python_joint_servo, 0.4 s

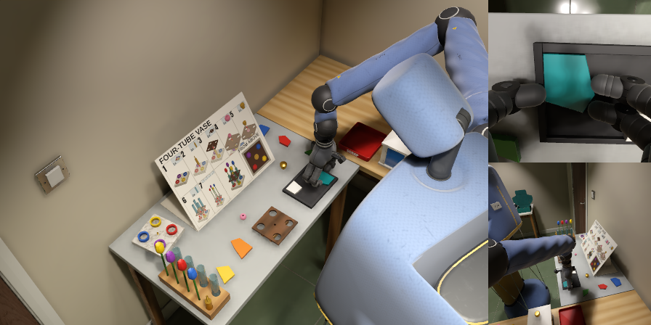R joints 87 43 -117 114 -64 -14 53, 617 -234 18, 0 0 -100, -27 96 0, 44, tips 0 -36 160, 15 30 161, -15 31 161. Torso joints 781. Base. Camera -281 578 1460, 58 -32 -75, -53 -84 -5
arm.servo_j([1.519, 0.755, -2.041, 1.995, -1.123, -0.238, 0.921])
arm.gripper.move(0.044)
arm.move_thumb(0.000, -0.036, 0.160)
arm.move_index(0.015, 0.030, 0.161)
arm.move_middle(-0.015, 0.031, 0.161)
torso.move(0.781)
base.move(0.000, 0.000, 0.000)

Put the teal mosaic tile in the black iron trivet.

arm.servo_j([1.522, 0.756, -2.040, 1.998, -1.126, -0.237, 0.924])
arm.gripper.move(0.049)
arm.move_index(0.015, 0.035, 0.161)
arm.move_middle(-0.015, 0.035, 0.161)
